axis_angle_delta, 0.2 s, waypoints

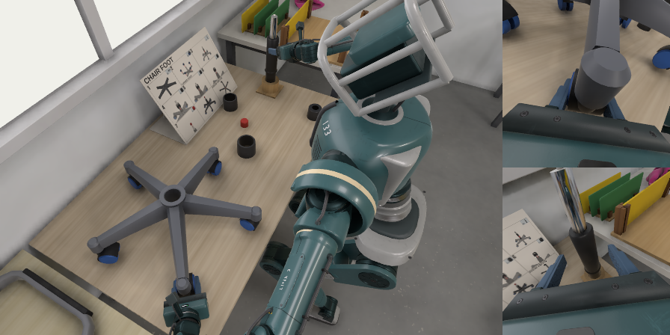R 469 -479 246, 75 -52 -41, -57 -82 0, 78. L 338 432 29, 56 -67 -48, -77 -64 0, 51. Base. Camera 39 607 955, 28 -54 -79, -89 -46 0

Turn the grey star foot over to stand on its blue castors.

right position: 0.0 0.0 0.0
left position: 0.1 -0.2 -1.0; rotation: 0.89 0.45 -0.03 1.6; gripper: 4.1
